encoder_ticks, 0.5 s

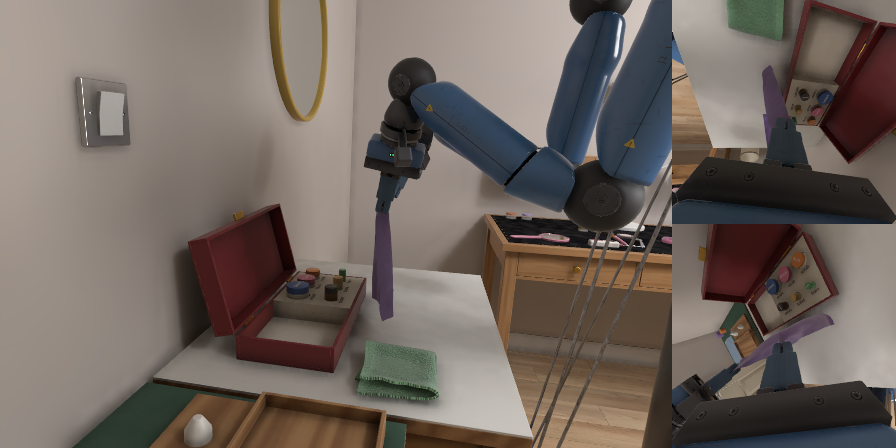R joints 14 0 118 41 -103 -156, 476 -170 265, 31 58 -76, -28 -70 -65, 2. L joints -17 8 118 13 -109 -66, 472 42 267, 19 -29 -94, 98 3 19, 2. Torso joints 794. Base. Camera 388 845 404, 21 -96 -21, -98 -22 3
2210,2053,3391,2510,878,273,2,1852,2137,3385,2200,806,1293,2,794,0,0,2048

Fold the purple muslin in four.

2210,2126,3327,2520,773,174,0,1853,2150,3375,2204,802,1283,0,794,0,0,2048
